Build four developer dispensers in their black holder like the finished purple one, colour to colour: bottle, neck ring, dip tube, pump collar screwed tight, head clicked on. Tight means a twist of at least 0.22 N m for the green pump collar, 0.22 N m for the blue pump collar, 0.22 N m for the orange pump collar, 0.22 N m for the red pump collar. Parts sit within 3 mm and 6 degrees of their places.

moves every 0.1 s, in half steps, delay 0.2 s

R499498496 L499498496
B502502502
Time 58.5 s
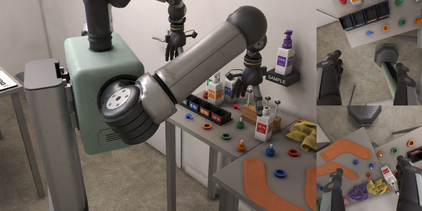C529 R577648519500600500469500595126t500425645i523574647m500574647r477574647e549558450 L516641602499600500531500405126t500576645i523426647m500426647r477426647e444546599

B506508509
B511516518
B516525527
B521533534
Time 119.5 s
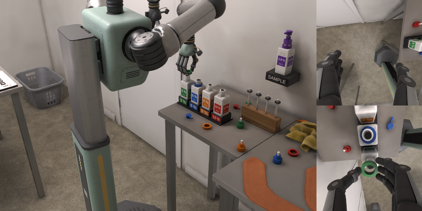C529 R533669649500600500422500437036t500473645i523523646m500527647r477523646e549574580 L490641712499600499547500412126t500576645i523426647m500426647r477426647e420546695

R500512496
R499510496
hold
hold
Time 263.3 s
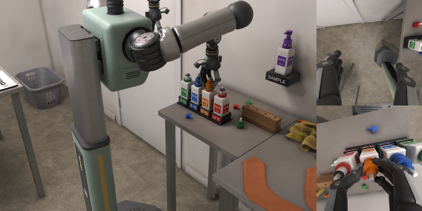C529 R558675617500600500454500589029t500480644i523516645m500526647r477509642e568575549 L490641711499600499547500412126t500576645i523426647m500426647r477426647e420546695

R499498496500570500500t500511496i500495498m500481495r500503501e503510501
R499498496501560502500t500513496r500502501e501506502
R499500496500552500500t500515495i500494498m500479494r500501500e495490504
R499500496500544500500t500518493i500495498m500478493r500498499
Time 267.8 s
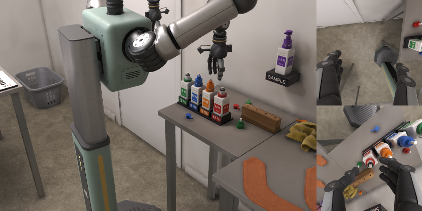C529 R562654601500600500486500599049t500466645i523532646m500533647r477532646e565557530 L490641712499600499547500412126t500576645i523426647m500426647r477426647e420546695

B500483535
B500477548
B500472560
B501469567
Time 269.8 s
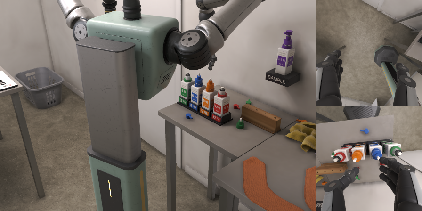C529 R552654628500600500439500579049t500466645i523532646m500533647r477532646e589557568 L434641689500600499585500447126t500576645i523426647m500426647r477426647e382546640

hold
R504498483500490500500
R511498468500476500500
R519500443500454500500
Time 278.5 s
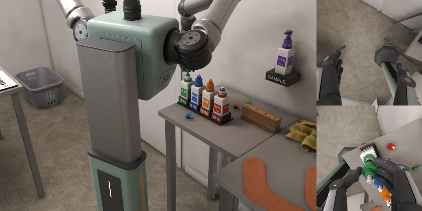C529 R533665648500600500595500532031t500476645i523521646m500525647r477520646e570562590 L435641689500600499585500447126t500576645i523426647m500426647r477426647e382547640

R502498495t500505499i500499500m500493498r500499500
R504498494t500506498m500492498
hold
Rm500493499
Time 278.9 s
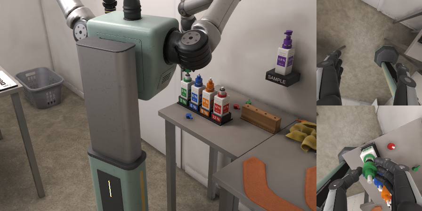C529 R533665648500600500595500532031t500476645i523521646m500525647r477520646e570562590 L435641689500600499585500447126t500576645i523426647m500426647r477426647e382547640

Rt500504499m500494499
hold
R501502497t500503499i500501500r500501500
R499510498
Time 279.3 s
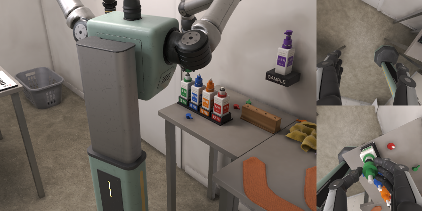C529 R533665648500600500595500532031t500477645i523520646m500525648r477520646e570562590 L435641689500600499585500447126t500576645i523426647m500426647r477426647e382547640

R499516498t500502500
R499518498t500503500m500493498
R499518496t500505499i500499500m500492498r500499500
R499518496
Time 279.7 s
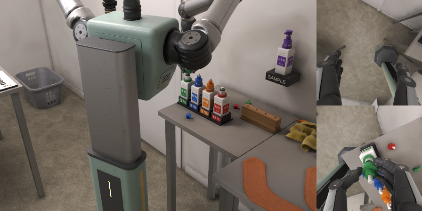C529 R533668648500600500595500532031t500476645i523521646m500525647r477520646e570563590 L435641689500600499585500447126t500576645i523426647m500426647r477426647e382547640

R499516496t500505499m500494498
R501514497t500503499i500501500r500501500
R501508497
Rt500502499m500495499
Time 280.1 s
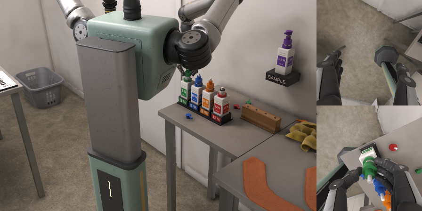C529 R532672648500600500595500532031t500476645i523520646m500525647r477520646e570566592 L435641689500600499585500447126t500576645i523426647m500426647r477426647e382547640

R500500496t500503499
Rt500506499i500499500m500493499r500499500
Rt500508498i500497499m500492498r500498499
R501500497500514500500t500509498m500491498r500497500
R501500497500538500500t500507498m500492498r500498500
R501500497500568500500t500505498i500500501m500493498r500499500
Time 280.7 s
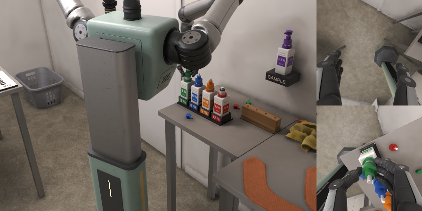C529 R533673648500600500595500532031t500476645i523520646m500524647r477520646e570566592 L435641689500600499585500447126t500576645i523426647m500426647r477426647e382547640

R499500498500596500500t500504499i500501501m500494499r500501500
R499500498500612500500t500502500i500502501
R501500497500616500500m500494499r500502500e508528505
R501500497500614500500i500502500
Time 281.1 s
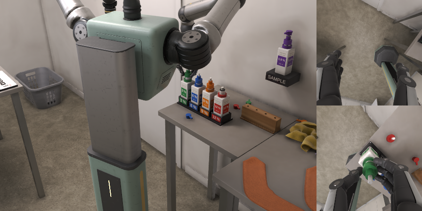C529 R533673648500600500599500484031t500477645i523519646m500525647r477518646e572570592 L435641689500600499585500447126t500576645i523426647m500426647r477426647e382547640

R499500498500616500500t500502499m500495499r500502500e501514504
R499500498500618500500e497506503
R499500498500618500500e495502504
R499500498500616500500t500503499m500493499e499506503
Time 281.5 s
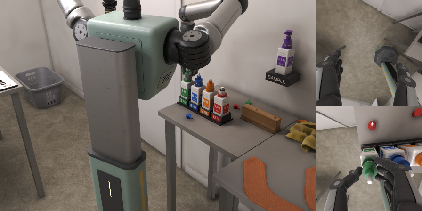C529 R533673648500600500551500414031t500476645i523521646m500525647r477520646e574575593 L435641689500600499585500447126t500576645i523426647m500426647r477426647e382546640

R501500497500614500500t500506499i500498500m500492498r500498500e498498501
R501500497500616500500t500509498i500497500m500491498r500497500e499504503
R501500497500618500500e495502504
R501500497501618502500t500507498m500492498e501508502
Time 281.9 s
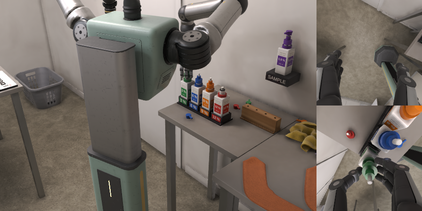C529 R533673648500600500466500406031t500476645i523521646m500525647r477521646e574575593 L435641689500600499585500447126t500576645i523426647m500426647r477426647e382547640

R501500497501614502500t500505499i500500499m500493499r500501500e498500501
R501502497500616500500t500503499i500501500
R500500496500618500500t500502499i500502500m500494498e497502503
R500500496500618500500r500501500e499504503
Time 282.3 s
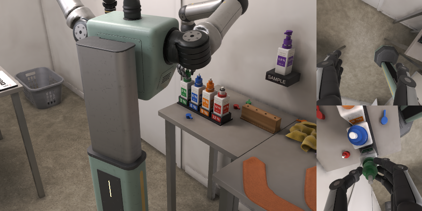C529 R533673649500600500406500466030t500477645i523519646m500525647r477519646e574575593 L435641689500600499585500447126t500576645i523426647m500426647r477426647e382547640

R500502496500616500500t500502500m500495499e496498501
R500500496501616502500t500503499m500494499e500502500
R500500496501616502500t500507499i500499500m500493499r500499500e498500501
R501500497500618500500t500508498m500493498
